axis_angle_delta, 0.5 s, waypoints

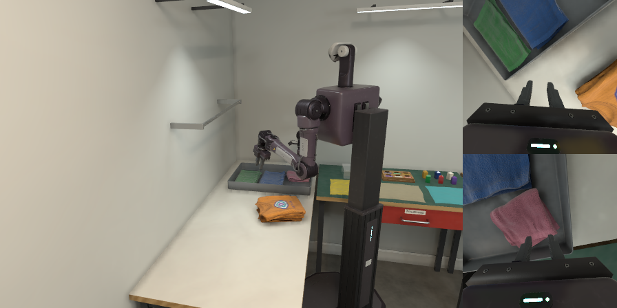R 565 -211 902, 0 0 -100, 57 -82 0, 33. L 485 219 1011, 31 0 -95, -95 -2 -31, 30. Base. Camera -1078 1367 1713, 81 -50 -31, -53 -85 -4

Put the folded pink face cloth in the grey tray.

right position: -6.1 4.2 -1.7; rotation: -0.01 -0.01 1.00 21.5; gripper: 3.0
left position: 0.0 0.0 0.0
base: 0.0 0.0 0.0
